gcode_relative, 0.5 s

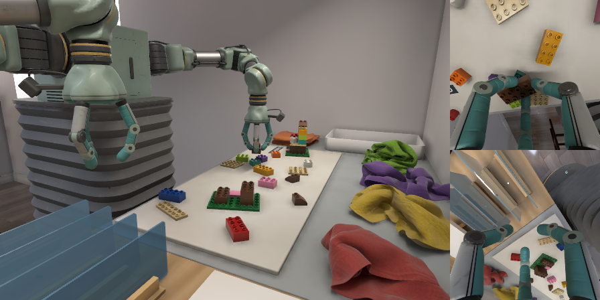R 351 -281 190, 0 -1 -100, -34 94 0, 47, tips 0 -31 146, 28 16 146, -27 16 147. L 402 322 82, 0 1 -100, 32 -95 -1, 28, tips 0 20 145, 20 -10 145, -21 -11 146. Base. Camera 758 -608 317, -45 86 -24, 89 46 0

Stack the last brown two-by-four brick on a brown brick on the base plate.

T1 G91 G1 X0.0 Y-0.5 Z-0.1 A0.0 B0.0 C0.0 S47.1
T2 G91 G1 X12.9 Y-116.0 Z0.4 A0.4 B0.1 C0.5 S13.8
